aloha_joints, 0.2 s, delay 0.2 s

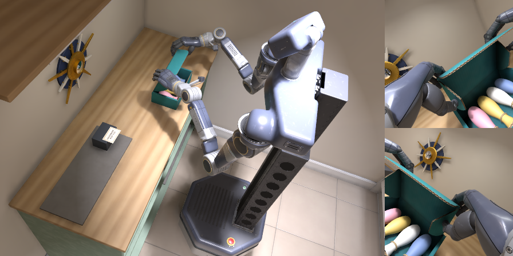R joints 75 33 -43 85 85 -71 -50, 522 -356 154, 42 40 -82, 77 32 55, 23, tips 15 35 120, 21 75 124, 4 72 124, -12 75 122, -28 77 109. L joints -35 23 -8 92 -12 -45 26, 521 -160 152, 41 -39 -82, -78 32 -54, 43, tips 14 -19 124, 21 -76 125, 4 -78 125, -12 -75 122, -27 -77 110. Torso joints 582. Base. Camera 192 903 1234, 8 -62 -78, -94 -31 14
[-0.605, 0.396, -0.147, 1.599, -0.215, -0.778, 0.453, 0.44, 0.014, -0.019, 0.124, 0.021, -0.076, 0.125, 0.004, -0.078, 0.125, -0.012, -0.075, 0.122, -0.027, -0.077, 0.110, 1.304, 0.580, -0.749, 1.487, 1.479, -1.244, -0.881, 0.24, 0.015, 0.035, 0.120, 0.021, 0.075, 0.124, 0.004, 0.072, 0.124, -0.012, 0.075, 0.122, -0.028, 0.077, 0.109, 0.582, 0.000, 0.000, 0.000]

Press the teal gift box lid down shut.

[-0.516, 0.308, -0.201, 1.593, 0.007, -0.604, 0.232, 0.32, 0.015, -0.025, 0.124, 0.021, -0.070, 0.124, 0.004, -0.074, 0.124, -0.012, -0.069, 0.122, -0.028, -0.071, 0.110, 1.304, 0.571, -0.726, 1.356, 1.613, -1.360, -1.103, 0.29, 0.015, 0.026, 0.124, 0.021, 0.069, 0.125, 0.004, 0.070, 0.125, -0.012, 0.068, 0.122, -0.028, 0.070, 0.109, 0.581, 0.000, 0.000, 0.000]
